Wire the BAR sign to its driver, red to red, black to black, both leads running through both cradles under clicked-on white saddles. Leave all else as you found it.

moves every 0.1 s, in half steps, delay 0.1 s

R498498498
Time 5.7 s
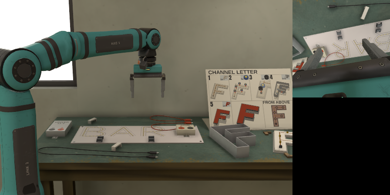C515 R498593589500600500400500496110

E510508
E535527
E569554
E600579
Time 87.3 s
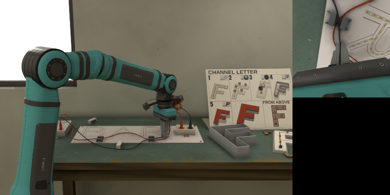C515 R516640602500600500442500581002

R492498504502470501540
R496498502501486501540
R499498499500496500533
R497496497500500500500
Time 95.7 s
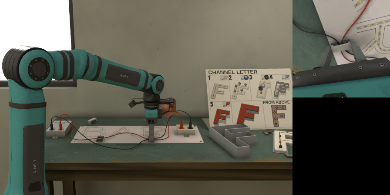C515 R502639596499600500500500600051

R500516498
hold
hold
R498518498
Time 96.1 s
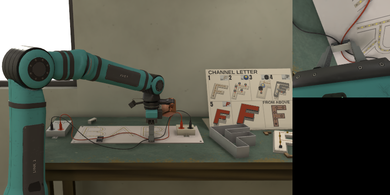C515 R502639596500600500500500600051

R498520498
R498522498
hold
hold
R498512498
R498504498
R498498498
R498494498
hold
R498492498
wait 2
R498494498500500500513
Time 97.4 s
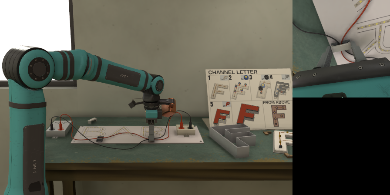C515 R502639596500600500500500600051

R498496498
R498498498
hold
hold
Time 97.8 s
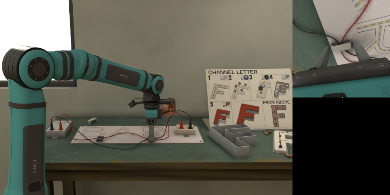C515 R502639596500600500500500600064

hold
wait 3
R498488498
R496476496
R484460494500504500500
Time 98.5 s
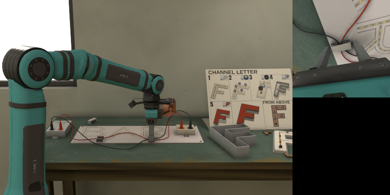C515 R502638596500600500500500600064

R466452488500510500500
R434452483500522500500
R403460473500532500500
R378474468500540498500
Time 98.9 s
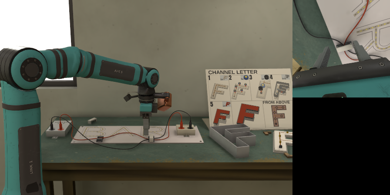C515 R492630593500600500511500599064

R365486464500544500500
R359496462500546500500
R359500463500546500500
R364506464500544500500
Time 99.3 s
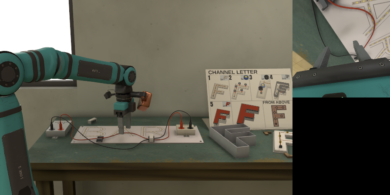C515 R468629587501600500538499592064

R376512466501542502460
R403514473499532503460
R432512481499522503460
R465508489498512501500
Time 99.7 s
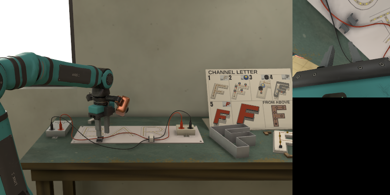C515 R450631582501600500557500582020

R484504494
hold
R499498498501500502500
hold
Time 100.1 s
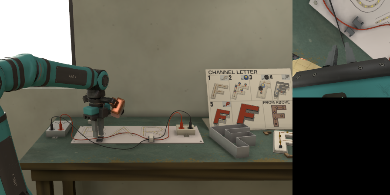C515 R448632581501600500559500581021

hold
hold
R504506499500498500500
R510514497500496500500
R515526497500494500500
